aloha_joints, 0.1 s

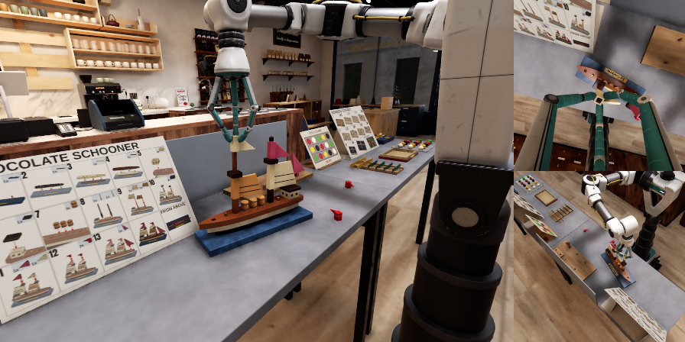R joints 105 12 -96 87 -76 86 -1, 467 109 275, 0 3 -100, -26 -96 -3, 16, tips 0 -14 198, 13 8 198, -12 7 199. Torso joints 383. Base. Camera -13 535 386, 66 -69 -30, -73 -68 -3
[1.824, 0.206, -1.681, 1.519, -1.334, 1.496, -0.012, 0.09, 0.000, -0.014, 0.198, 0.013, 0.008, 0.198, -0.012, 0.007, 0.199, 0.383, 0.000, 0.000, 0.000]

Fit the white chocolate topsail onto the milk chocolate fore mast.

[1.819, 0.206, -1.684, 1.520, -1.339, 1.491, -0.012, 0.01, 0.000, -0.009, 0.197, -0.002, 0.003, 0.193, 0.002, 0.002, 0.194, 0.383, 0.000, 0.000, 0.000]
